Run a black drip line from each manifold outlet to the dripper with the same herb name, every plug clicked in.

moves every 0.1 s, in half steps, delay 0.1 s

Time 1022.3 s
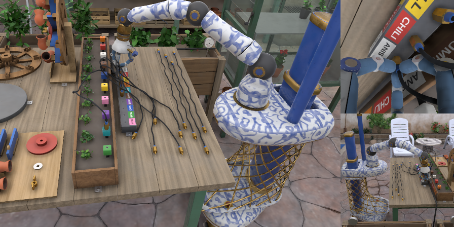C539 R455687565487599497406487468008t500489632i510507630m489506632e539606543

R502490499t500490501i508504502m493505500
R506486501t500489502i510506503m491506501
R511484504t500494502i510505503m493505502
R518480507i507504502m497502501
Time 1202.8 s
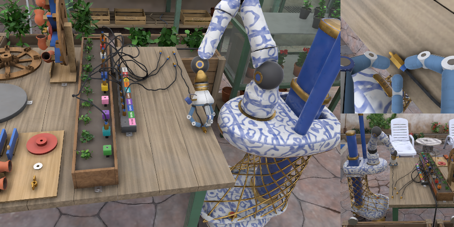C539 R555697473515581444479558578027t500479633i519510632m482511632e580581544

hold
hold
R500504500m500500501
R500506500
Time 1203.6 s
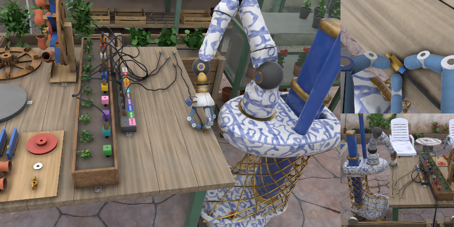C539 R555699473514582444480558579026t500479633i519509632m482509632e579582544

Rt500503500i498501501m502500501
R500502497t500505500i495499501m504499501
R500500497t500505500i495499500m505499500
Rt500504500i495498500m505499500
Rt500504500i495497500m505498500
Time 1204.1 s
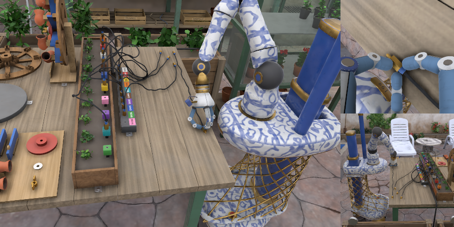C539 R555699473514582444480558579017t500484633i514508633m485508633e579582544

Rt500499500i499500500m505498500
R500502500t500500499i498499499m501500499
Rt500503498i494497496m504498496
Rt500504498i495497497
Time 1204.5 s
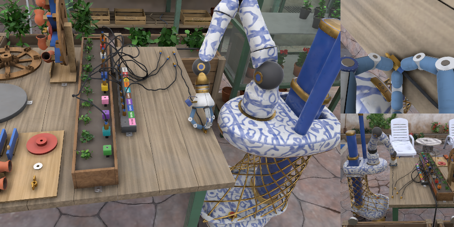C539 R555699473514581444480558579014t500484632i513507633m488507633e579582544

R498494497
R494486495
R488478494i495498497m505498497
R485472494503500500500m505497497
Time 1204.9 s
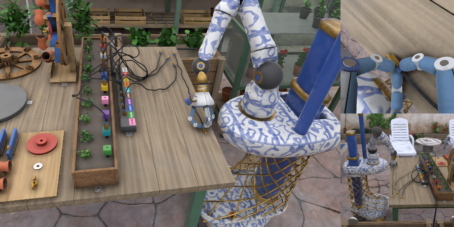C539 R554697472514581444480558579011t500487631i512506632m488506632e580581543

R483462490515500504500t500502499i494498496m506497496
R479456486529500506500i493497496m507497496
R477454482536500508500i493497495m507497495
R478456484534500509500t500502499
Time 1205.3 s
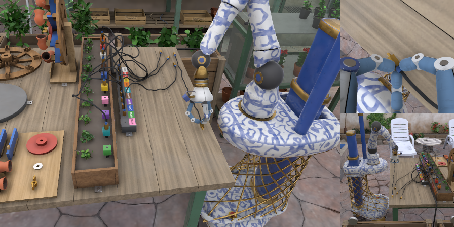C539 R550689470511590457478544587010t500488631i512506632m488506632e584571530

R488472491519500506500t500503499i492497494m508496494
R498490497506500501500t500504498i490496493m510496493
Ri489495492m511495492
hold
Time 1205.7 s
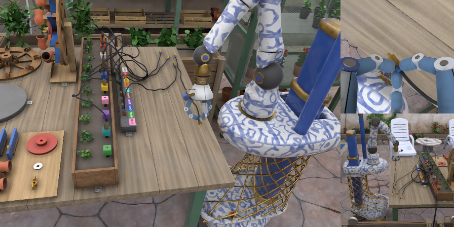C539 R548684469508595469477532592010t500488631i512506632m488506632e590563514

hold
Ri489496492
hold
hold
R500500500
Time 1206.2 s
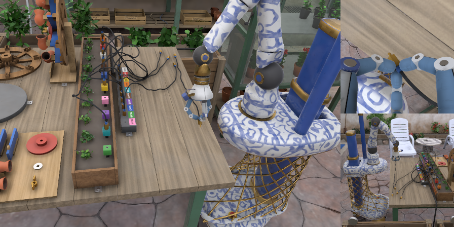C539 R548684469508595469477532592010t500488631i512506632m488506632e590563514

R502500489501500502500
R506498455502498503500
R512498419504494505500
R517496390503492508500
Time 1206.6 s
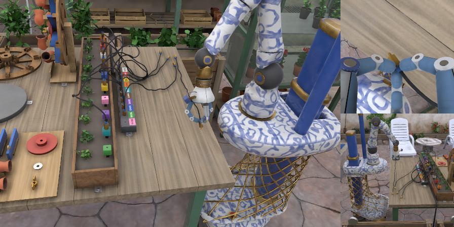C539 R549684462507595470476531592010t500488631i512506632m488506632e590563512

R518496374503492508500
R520496370503492508500
R512492379504488509500e465510446
R484484409509482516500e463512460
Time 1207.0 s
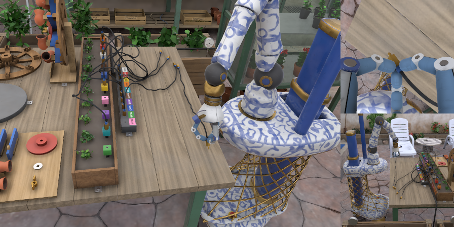C539 R553683436503597475468525591010t500488631i512506632m488506632e585563499

R454476455514476519500t500503499i488496491m512496491e464514482
R424472512517472520500t500502500i489497492m511497492e468514517
R405468554520472520500m512496492e473512540
R398466571521472522500t500503499i488496491e486508538
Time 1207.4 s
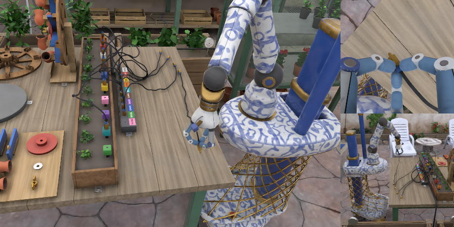C539 R541678431493599486449509585010t500488631i511506632m488506632e577566495

R400466573522470523500t500506496i489494492m510495493
R400468573524470522500m509495494
R400474573524470522500
R396484571526470521500e473516520
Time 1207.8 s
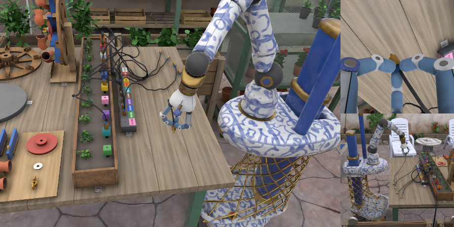C539 R518671446479598498431486571008t500489631i511506632m490505631e574568502

R396496568527470520500e455526524
R397514562528472517500e444538525
R401526554525476514500e435550526
R412534543521480512500e434556525
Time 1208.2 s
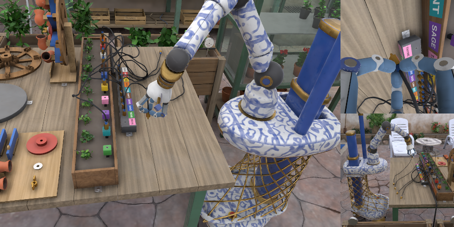C539 R494671460466593510421465551008t500488631i511506632m490505631e565573508

R427540532517484510500e442554516
R441540522515488506500e450552513
R457534512511492504500e460542507
R478518507505496504500
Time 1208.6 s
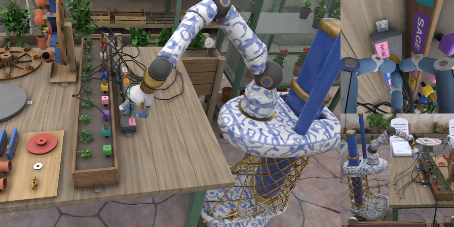C539 R478679467459590517418456537008t500488631i511506632m490505631e552586512

hold
hold
hold
hold
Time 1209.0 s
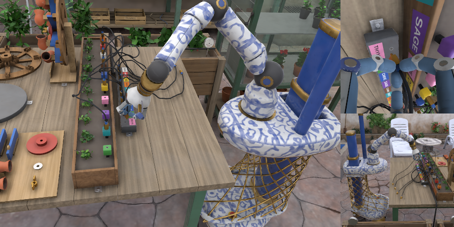C539 R476681467458589518419454536008t500488631i511506632m490505631e549588512

hold
R503500500
hold
hold
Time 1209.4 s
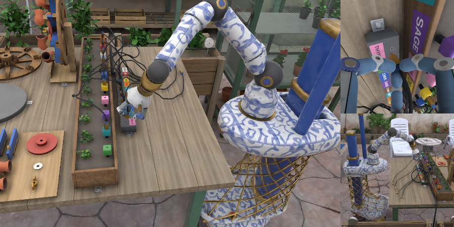C539 R477681467458589518419454536008t500488631i511506632m490505631e549588512

hold
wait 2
R497502500
R496504501
R496506501498500501500
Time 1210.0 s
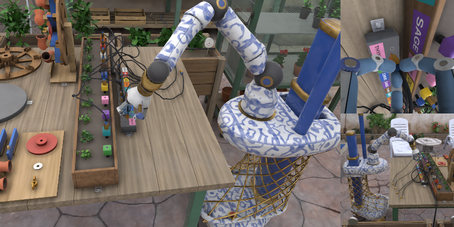C539 R477681467458589518419454536008t500488631i511506632m490505631e549588512

R496508501
R496508501
R496506501e493512510
R497506500e492516516
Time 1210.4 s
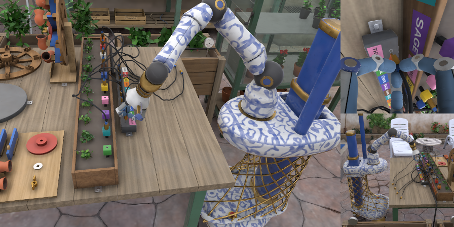C539 R475683468458589518419454536008t500488631i511506632m490505631e548589512

R497508502e491516514
R497506500
R500506500498500501500
R501506502
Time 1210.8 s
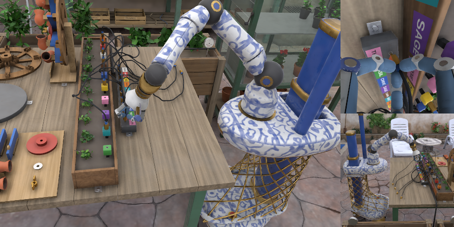C539 R475684468458589517419454536008t500488631i511506632m490505631e546593515

R501506502
R500506500
R500506500
R500506500
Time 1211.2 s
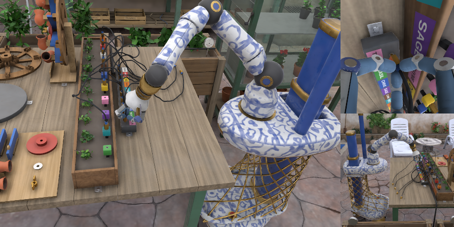C539 R475685468457589517419454537008t500489631i511506632m490505631e546593515

R500500500
hold
R498500501
hold
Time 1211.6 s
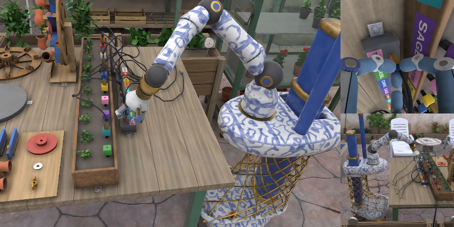C539 R475685468457589517419454537008t500489630i511506633m490505631e546593515

hold
hold
hold
hold
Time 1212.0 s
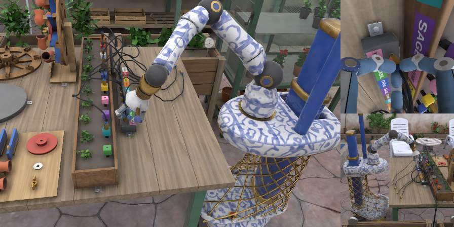C539 R475685468457589517419454537008t500489630i511506633m490505631e546593515

hold
hold
hold
hold
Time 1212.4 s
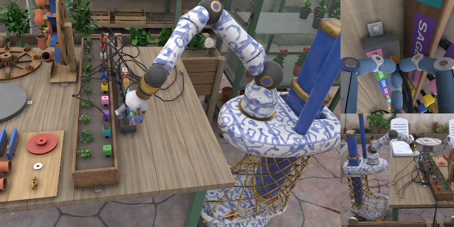C539 R475685468457589517419454537008t500489630i511506633m490505631e546593515

hold
hold
hold
R500508500t500510494i484491487m515493489
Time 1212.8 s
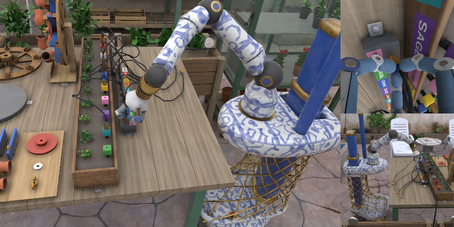C539 R475685468457589517419454537008t500489630i511506633m490505631e546593515

R500516500t500513492i480489483m519490485
R500520500i480488481m519490484
R500524500t500513491i479488481
R498528501
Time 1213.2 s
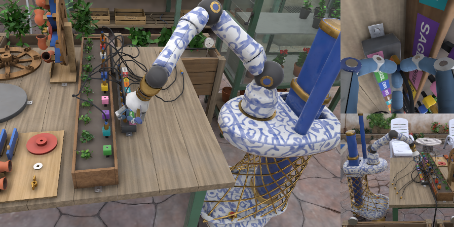C539 R475686467457589517419454536007t500490630i512507633m490506631e545593515

R497532502500500497500
R498538504
R498542504e483528508
R496540505
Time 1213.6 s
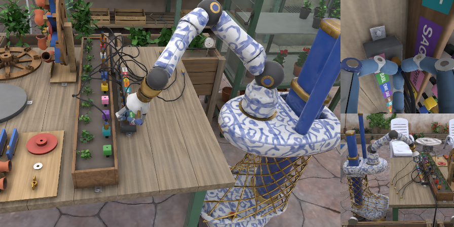C539 R475688467456588517419453536008t500492628i512509632m490508629e545594514

R496540505t500509495m519486488
hold
hold
R494536509t500512492i475482477m523484483
R493534510t500513491i474482476m524483482
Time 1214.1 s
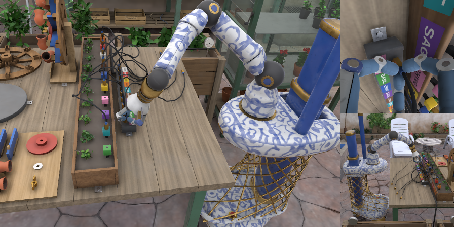C539 R476688467456588517420453536009t500493628i512510632m489509628e544595515

R494538512
R494540512
R494542512
hold
hold
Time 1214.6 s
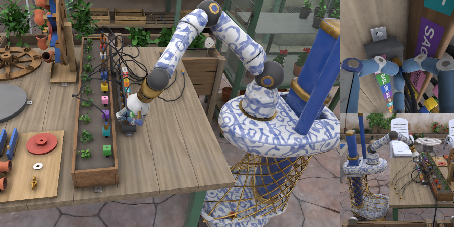C539 R476688467455588516420453536009t500493627i512510631m489510628e544595516

R486540515
R487534512
R488536507
R492536499
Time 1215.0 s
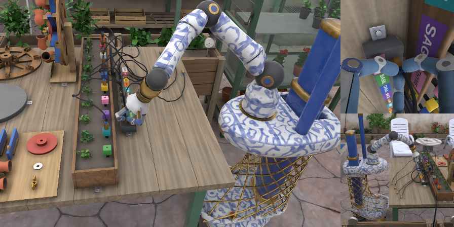C539 R475689468456588516419453536009t500493627i513510632m489509629e544596516

R499536498
R504536502
R504536509
R504536515
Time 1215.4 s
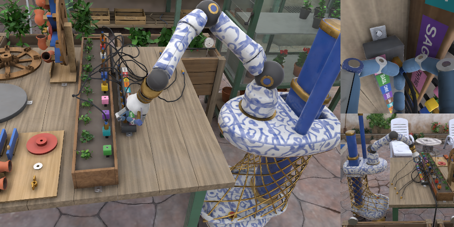C539 R475689468456588516420453536009t500494627i513511632m489510629e544596516

R496536518
R491536514t500508495i472481474m523483480
R493536510
R496536505i472482475
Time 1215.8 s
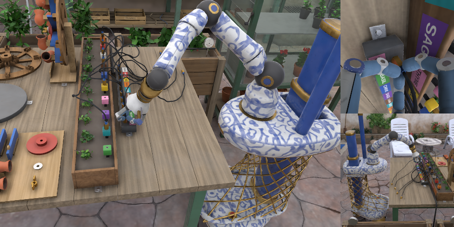C539 R475689468456588516419453536006t500496625i514509632m491508629e544596517

R498536504m523484481
hold
hold
R498518504t500507497i474484478m521485484
R498502501t500498502i485490489m510491494
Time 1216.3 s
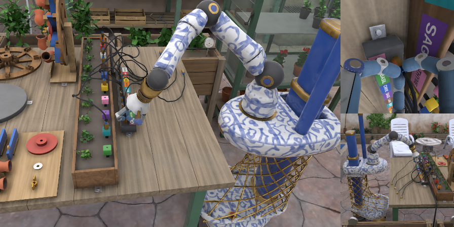C539 R475689468456588516420453536006t500496625i514509632m491508629e544596516

R500496500t500487506i499498498m496499501
R502494499t500484506i505503499m491504502
R506490498t500486505i506504500m489506503
R509486496i506504501m493504503
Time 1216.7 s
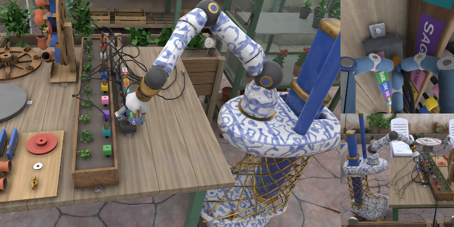C539 R475687468458589517419454536018t500482632i515509632m486508631e545595516

R517482492t500498501i502501501
R524476489
R532466486t500501500m501500500
R537458482
